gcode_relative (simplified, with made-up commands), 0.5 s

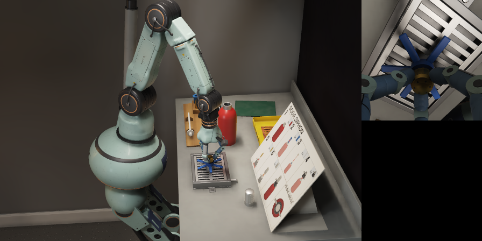R 253 -160 80, 0 0 -100, -100 -8 0, 21, tips 0 -18 146, 16 10 145, -17 9 146. Base. Camera 169 -1586 1124, -1 85 -52, 100 -1 -5

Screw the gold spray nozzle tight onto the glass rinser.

G91 G1 X0.4 Y-0.2 Z-0.4 A0.2 B-0.1 C-24.4 S34.5
M100 (thumb) 0.0 -22.0 7.4
M100 (index) 24.0 11.7 9.5
M100 (middle) -23.3 14.6 10.7
